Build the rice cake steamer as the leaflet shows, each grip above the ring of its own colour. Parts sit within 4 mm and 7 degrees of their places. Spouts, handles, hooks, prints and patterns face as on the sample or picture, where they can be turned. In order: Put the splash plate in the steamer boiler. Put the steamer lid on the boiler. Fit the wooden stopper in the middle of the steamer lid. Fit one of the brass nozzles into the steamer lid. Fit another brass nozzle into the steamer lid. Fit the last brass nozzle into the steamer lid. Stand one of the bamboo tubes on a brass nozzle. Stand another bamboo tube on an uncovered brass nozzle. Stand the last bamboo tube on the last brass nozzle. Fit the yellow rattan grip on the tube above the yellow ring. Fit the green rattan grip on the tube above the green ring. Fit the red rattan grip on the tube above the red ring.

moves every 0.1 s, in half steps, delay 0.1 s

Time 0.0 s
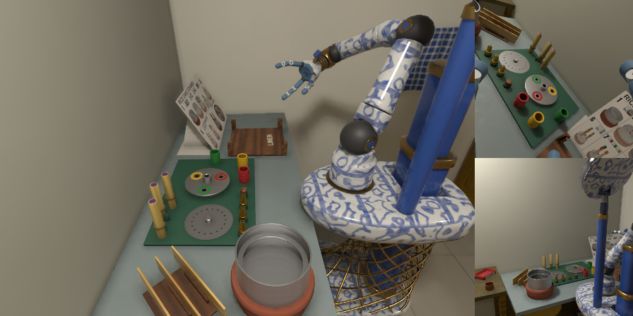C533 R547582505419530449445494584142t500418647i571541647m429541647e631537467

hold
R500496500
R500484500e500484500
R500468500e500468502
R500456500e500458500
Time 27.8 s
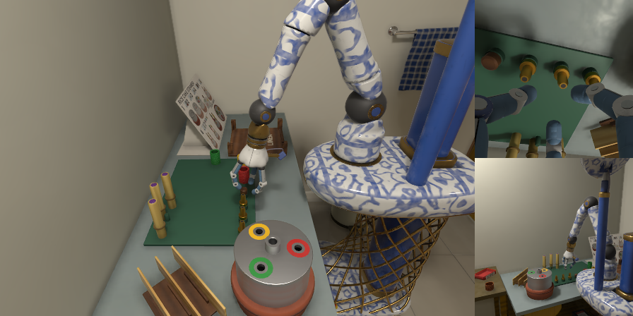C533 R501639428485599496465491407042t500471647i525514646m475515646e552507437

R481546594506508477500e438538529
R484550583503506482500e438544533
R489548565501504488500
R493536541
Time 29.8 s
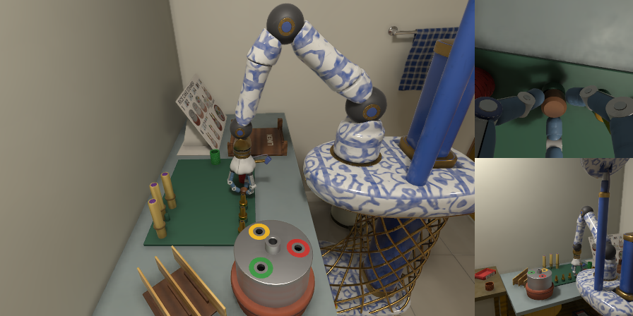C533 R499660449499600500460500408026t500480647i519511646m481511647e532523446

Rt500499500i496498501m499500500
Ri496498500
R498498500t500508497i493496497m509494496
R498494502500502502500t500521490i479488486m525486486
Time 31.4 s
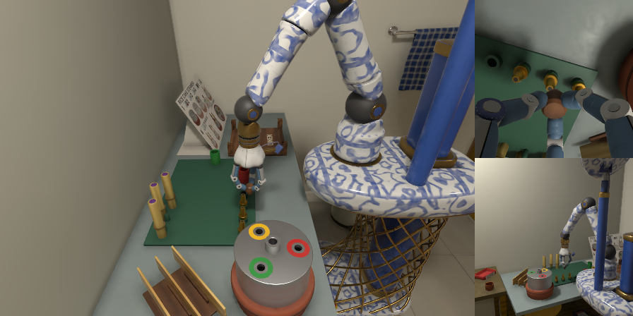C533 R505628411498600501475500403020t500484646i515509645m483512646e557506429

R516458396500488500500t500531480i466480471m538476467
R516458398500488498500
R516458398498486498500t500529482i468482474m536477470
R516458398498486500500t500529481i467482473m536476469
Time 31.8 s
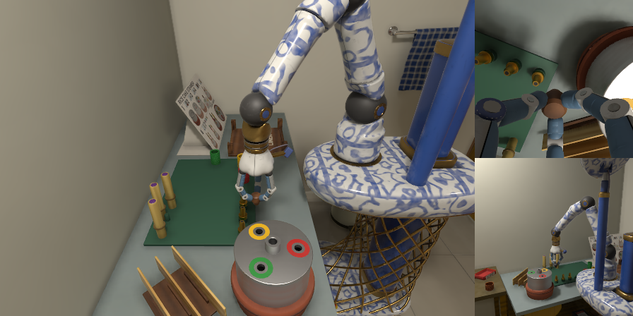C533 R509619388499600501484500401020t500484646i515509645m483512646e561505423

R516460394500488500500t500531480i465481471m537475467
R516462394500488500500
R517468400498490500500t500529482i468482474m536476470
R515476409498492500500t500529481i467482473m536476469
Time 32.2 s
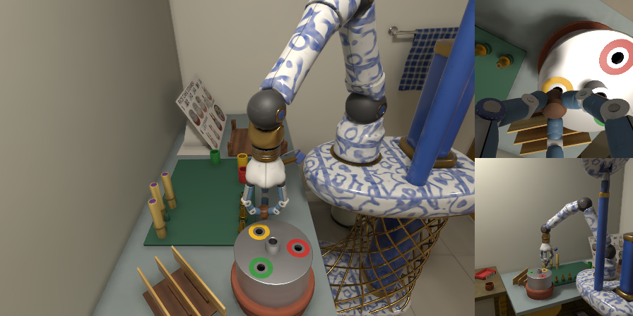C533 R513611366498600501493501400020t500484646i514509645m483511646e562507416

R511486431t500531480i466481471m538475467
R507492455t500526484i470484478m533478474
R503496482t500522488i475487483m529480479
R502498496
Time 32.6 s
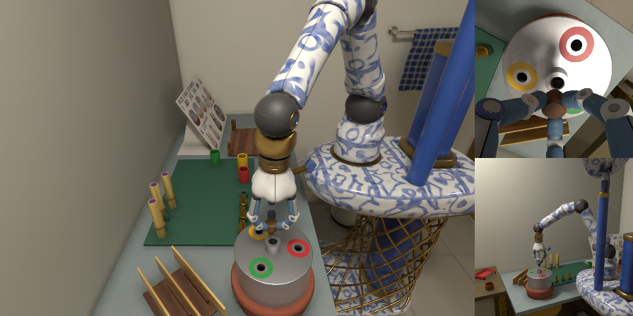C533 R514609355499600501495500400020t500484646i515509645m483511646e560509412

hold
R500500500
R500502500
R502512500e503502492
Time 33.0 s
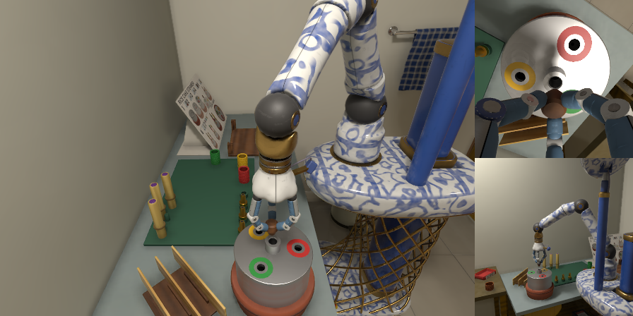C533 R514609355498600500495500400020t500483646i515509645m483511646e560509412

R504524502
R504530502
R504530500
R502526500
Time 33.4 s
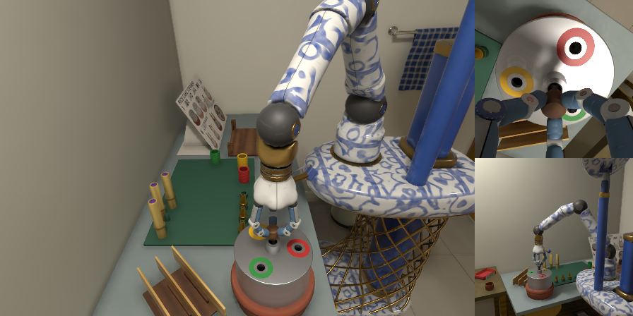C533 R515615355499600500495500400020t500483646i515509645m483511646e560511409

R502522500
R500522502
R502524500t500525486i473486482m531480477
R502526500t500528483i470484478m534478473
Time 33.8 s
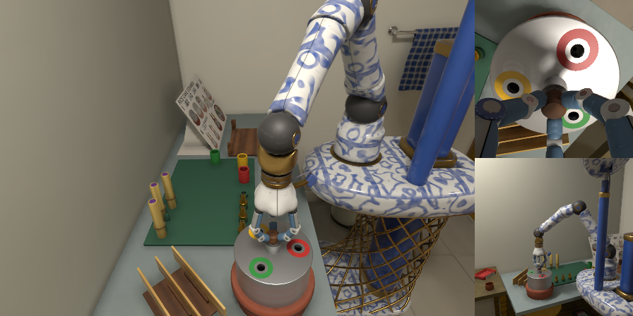C533 R515619355498600500495500400020t500483646i514509645m483511646e559512408

R500526500t500530480i467483474m537476468
R500522500t500532479i466480470m538477468
hold
Rt500531480i466480471
hold
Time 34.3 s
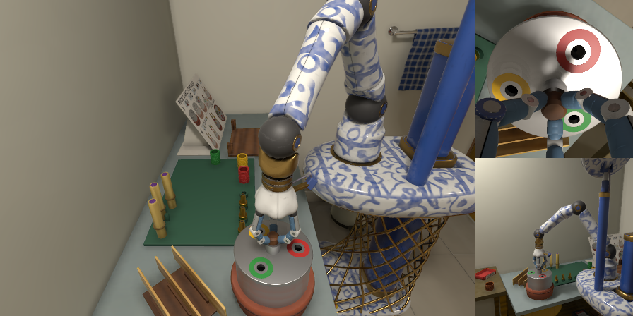C533 R515620355498600500494500400019t500484646i514509645m483511646e558512408

hold
R500510500
R500504500t500524486i473484480m530481479
R500502500500498498500t500509496i490494495m512493495
Rt500499500i499500500m500500501
Rt500499500i501500500m499500500
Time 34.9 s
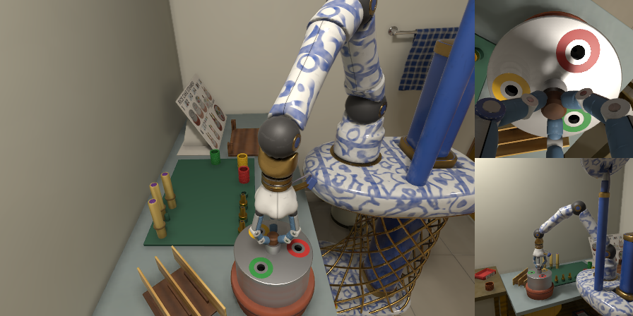C533 R515619355498600500495500400021t500483646i515509645m482512646e558512408

Rt500499500i501501500m499500500
Rt500499500i501501500m499500499
Rt500497499i503502499m498501499
Rt500497499m498501499
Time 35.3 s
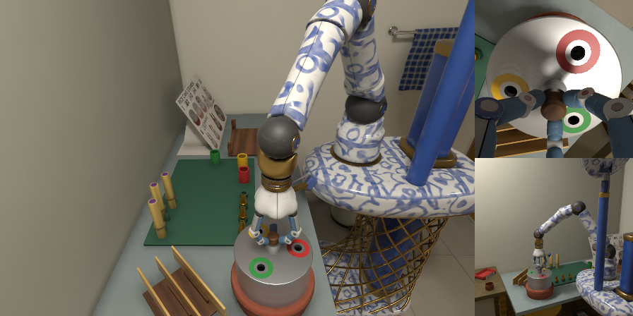C533 R515620355499600500495500400026t500480646i517510645m480513646e558512408

Ri501501500
Rt500497500i502501501
R500498500t500494501i505502502m497501501
R500488500i505502501
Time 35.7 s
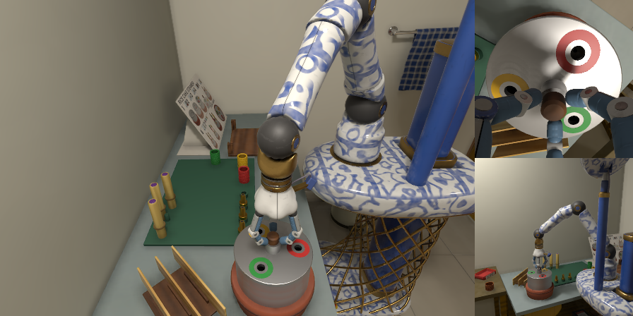C533 R515619355499600500495500400035t500474646i521512646m477514646e558512408

R500474500t500499501i502501501m500499501
R496458506500502500500t500504500i496497499m504497499
R493450517500504500500t500501500i499499500m501498500
R485466537498514502500t500504499i495497498m506496498
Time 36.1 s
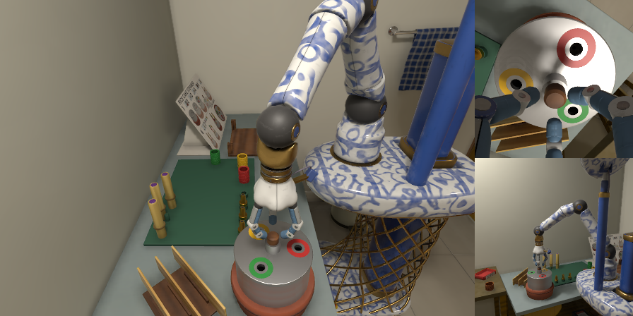C533 R515612357499600500494499400032t500476646i520512646m479512646e561509411

R478486556498524506500t500499501i502501501m499500501
R477504562496530506500
R477514562494534506500t500498501m497502501
R476524560494534506500t500499500
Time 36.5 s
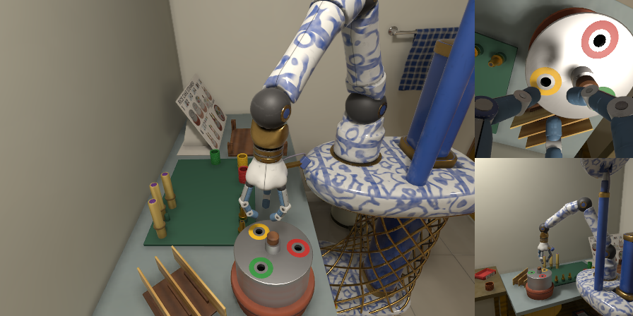C533 R510611369494600497473496404034t500475647i522512647m479512647e563506418

R476530558495536508500
R478534556492536507500
R478534558492536507500
R476534558492534507500
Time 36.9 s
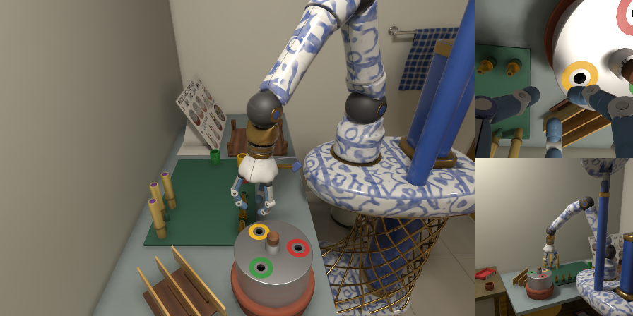C533 R504619381488599494449489415035t500474647i522512647m478513647e563505421

R480534554490534507500
R482542548490536505500
R485552541490534505500
R487558537490534505500
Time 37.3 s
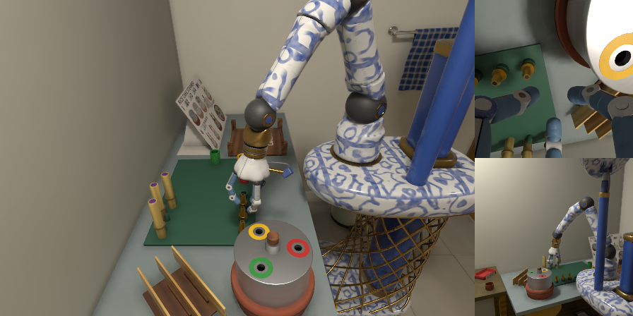C533 R500628392482598491430481431035t500474647i522512647m478513647e559506422

R489558535490534505500
R489558535490532505500
R488556533490528505500
R490544527492518503500
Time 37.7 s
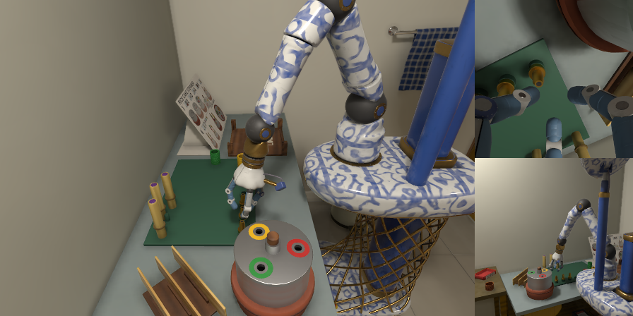C533 R497640399477597488417474451035t500474647i522512647m478513647e551511422

R493530517496508500500
R497514508
hold
hold
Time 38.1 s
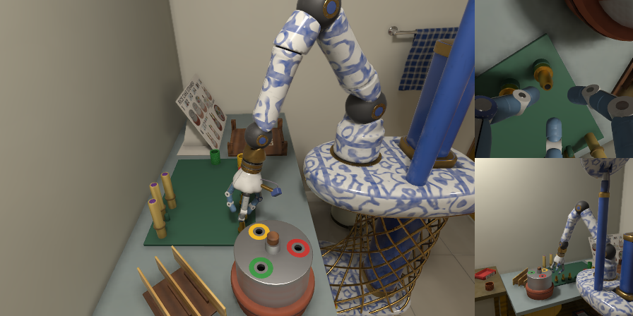C533 R496644401476596488415473455035t500474647i522512647m478513647e547513424

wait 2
R504514500500500502500
R508528499
R506542498
R502550500t500503500i497499500m503498500
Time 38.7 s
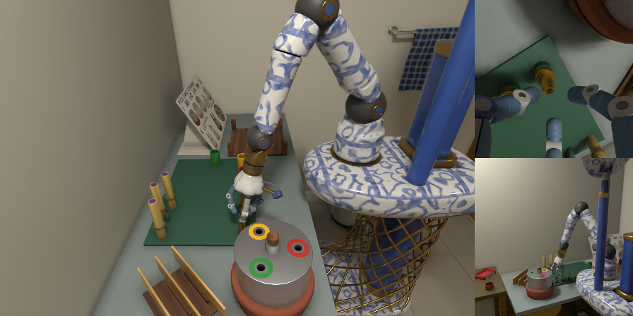C533 R497649401475596488415473455035t500474647i522512647m478513647e543516423

R502544500t500506500i495498500m505497500
R502530500i495497500
R502514500t500506500i495497500m505497500
Rt500506500i495497500m505497500
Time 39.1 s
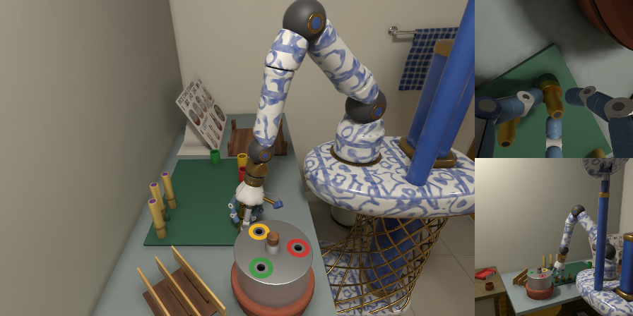C533 R497657401475596488415473455025t500480647i518510647m482510647e538521421

Rt500506500i495497500m505497500
Rt500506500i495497500m505497500
Rt500502499i498499499m502499499
Rt500505497i493496496m508496496
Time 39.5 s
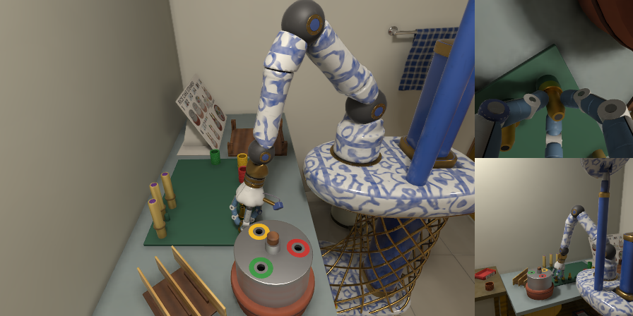C533 R497657401475596488415472455016t500485648i514508648m485508648e538521421

Rt500510494i486492491m514492491
R498498500498502502500t500513493i483490489m518490489
R498492500m517490490
R498486502i484491491
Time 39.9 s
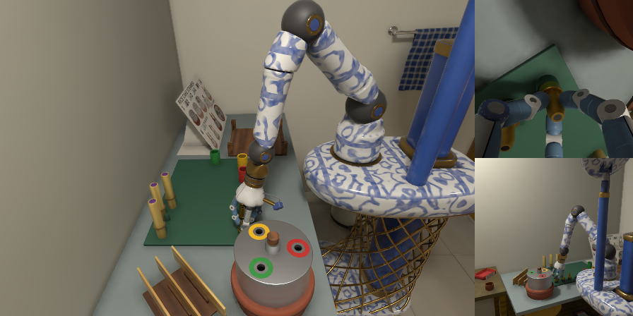C533 R497657401475596487415472456013t500486646i513507646m487508646e538520422

R498476500
R497452490
R494430478500502500500
R491418461502506498500
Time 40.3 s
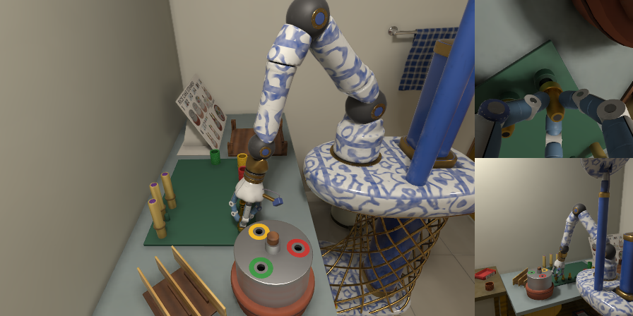C533 R496647399474596487415471456013t500486646i513507646m487508646e546514422

R488418447502508498500
R485418437502508498500
R485418437502510498500
R485420437502510498500
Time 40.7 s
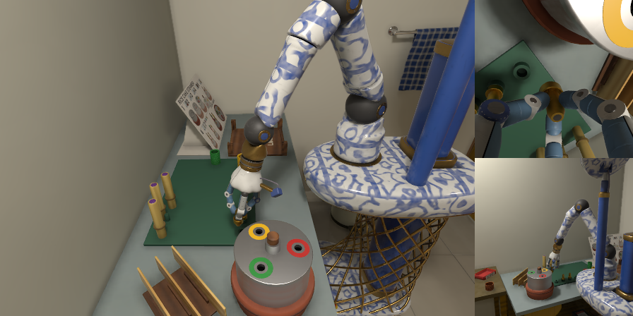C533 R494631388475596489412473461013t500486646i513507646m487507646e559509415

R485422435502510498500
R485432433500510498500
R489448431500510500500
R503468428502508500500
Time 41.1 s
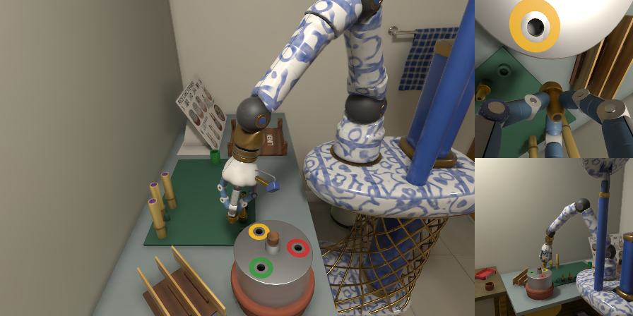C533 R491615374476597491409475468013t500486646i513507646m487507646e564508410

R520484420502508498500e517514457
R538492419500508498500
R552496416500510498500
R554496422500508500500
